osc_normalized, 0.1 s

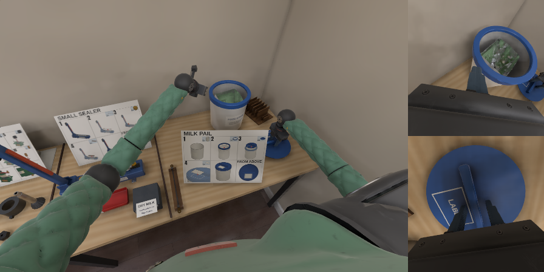R 596 -664 35, 0 0 -100, -100 2 0, 44. L 886 -302 307, 48 -60 -64, -78 -62 0, 0. Base. Head -20 50. Camera 136 -35 877, 60 -22 -77, -34 -94 0

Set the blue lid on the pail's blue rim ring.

[0.000, -0.002, 0.000, 0.000, 0.000, 0.000, 0.93, 0.000, 0.000, 0.000, 0.000, 0.000, 0.000, 0.99, 0.000, 0.000, 0.000, 0.000, 0.000]
